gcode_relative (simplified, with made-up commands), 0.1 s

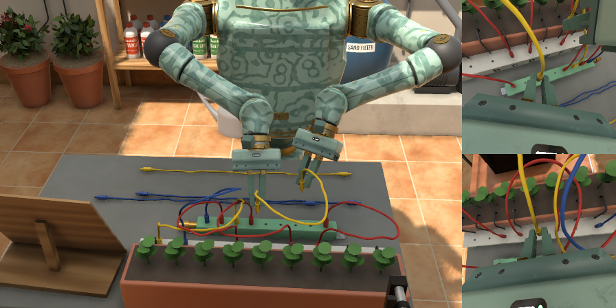R 624 -38 169, 63 6 -78, 10 -100 0, 12. L 528 71 157, 57 -32 -76, -49 -87 0, 12. Base. Camera 1610 26 993, -81 -10 -57, -10 99 -3

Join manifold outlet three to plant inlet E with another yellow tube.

T1 G91 G1 X3.9 Y6.0 Z-15.9 A-0.2 B-1.5 C-2.3 S0.3
T2 G91 G1 X2.7 Y-2.0 Z-16.5 A-0.8 B-1.7 C-0.2 S0.0
